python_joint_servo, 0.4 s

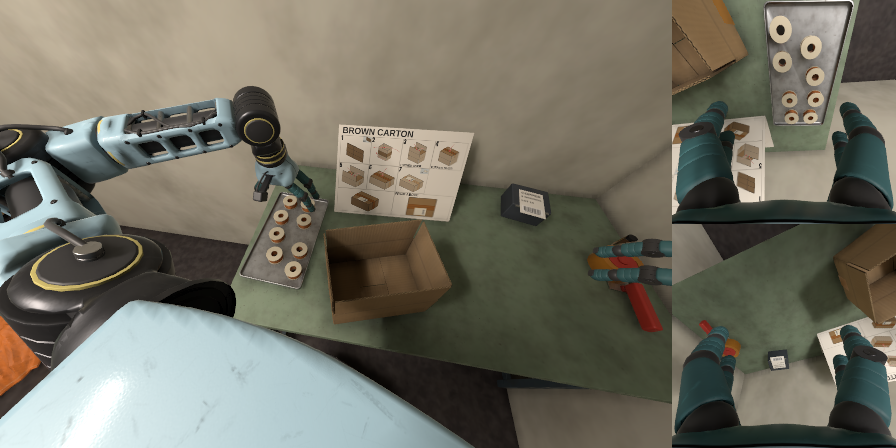R joints 124 78 -103 124 98 -89 -45, 427 -290 378, 27 7 -96, -2 100 6, 112, tips 18 -66 131, 19 67 131, -19 66 131, -19 -66 131. L joints 65 86 -63 130 82 -88 -30, 387 326 262, 14 4 -99, -27 96 0, 112, tips 19 66 131, 19 -67 131, -19 -66 131, -19 66 131. Torso joints 848. Base. Head 29 54. Camera 116 36 678, 50 29 -81, 49 -87 0
right.servo_j([2.160, 1.369, -1.806, 2.157, 1.710, -1.551, -0.791])
right.gripper.move(0.112)
right.move_thumb(0.018, -0.066, 0.131)
right.move_index(0.019, 0.067, 0.131)
right.move_middle(-0.019, 0.066, 0.131)
right.move_ring(-0.019, -0.066, 0.131)
left.servo_j([1.127, 1.498, -1.100, 2.274, 1.439, -1.540, -0.532])
left.gripper.move(0.112)
left.move_thumb(0.019, 0.066, 0.131)
left.move_index(0.019, -0.067, 0.131)
left.move_middle(-0.019, -0.066, 0.131)
left.move_ring(-0.019, 0.066, 0.131)
torso.move(0.848)
base.move(0.000, 0.000, 0.000)
head.move(0.514, 0.951)

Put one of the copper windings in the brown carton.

right.servo_j([2.159, 1.369, -1.806, 2.158, 1.709, -1.549, -0.790])
right.move_index(0.019, 0.066, 0.131)
right.move_middle(-0.019, 0.066, 0.130)
left.servo_j([1.009, 1.566, -1.182, 2.060, 1.455, -1.398, -0.356])
left.gripper.move(0.085)
left.move_thumb(0.019, 0.048, 0.132)
left.move_index(0.019, -0.048, 0.131)
left.move_middle(-0.019, -0.049, 0.131)
left.move_ring(-0.019, 0.049, 0.132)
